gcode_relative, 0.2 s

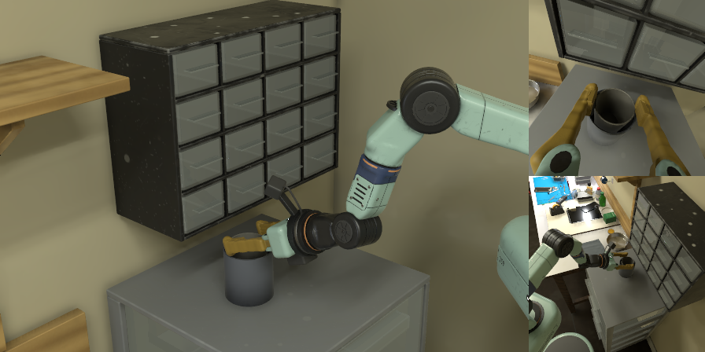R 489 -205 986, 65 -67 -37, -72 -70 0, 60. Camera 511 864 1531, -4 -92 -38, -100 5 -2

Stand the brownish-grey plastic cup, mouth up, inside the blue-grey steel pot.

G91 G1 X0.0 Y0.0 Z0.0 A0.0 B0.0 C0.0 S80.0
